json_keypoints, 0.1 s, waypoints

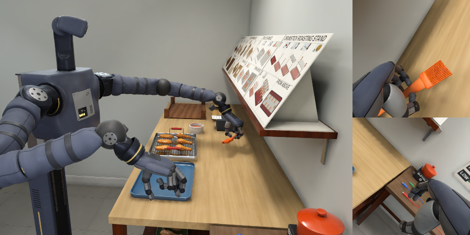R 586 -336 1067, 13 6 -99, 90 42 14, 54, tips 15 12 124, 23 81 125, 6 82 126, -10 40 66, -22 39 60. L 702 429 966, 0 0 -100, -93 37 1, 7, tips 18 -31 107, 18 -61 108, 6 -45 63, -10 -43 56, -22 -42 51. Base. Camera 804 -969 1471, -27 92 -28, 96 29 1
{"right": {"points": [570.2, -342.2, 1186.0, 552.3, -350.9, 1062.0, 618.9, -320.1, 1072.3], "thumb": [14.8, 12.0, 124.5], "index": [23.4, 80.5, 124.9], "middle": [6.4, 81.7, 125.5], "ring": [-10.0, 40.4, 65.9], "little": [-21.5, 38.8, 59.8]}, "left": {"points": [702.4, 428.2, 1086.5, 689.5, 433.4, 966.5, 714.2, 423.6, 966.4], "thumb": [17.5, -31.3, 106.5], "index": [18.1, -61.4, 107.6], "middle": [6.2, -44.6, 63.3], "ring": [-9.7, -43.0, 56.5], "little": [-21.6, -41.6, 51.3]}, "base": [0.0, 0.0, 0.000]}

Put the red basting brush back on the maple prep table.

{"right": {"points": [569.6, -342.3, 1186.2, 552.1, -350.9, 1062.3, 617.6, -319.9, 1072.5], "thumb": [14.8, 12.1, 124.5], "index": [23.4, 80.7, 125.0], "ring": [-10.1, 40.6, 65.6], "little": [-21.3, 38.7, 59.8]}, "left": {"points": [706.0, 429.3, 1022.8, 697.9, 435.4, 902.8, 716.6, 428.4, 902.9], "thumb": [17.6, -36.3, 103.4], "index": [17.9, -57.8, 106.2], "middle": [6.2, -44.5, 64.1], "ring": [-9.8, -43.2, 56.2], "little": [-21.3, -41.6, 51.2]}}
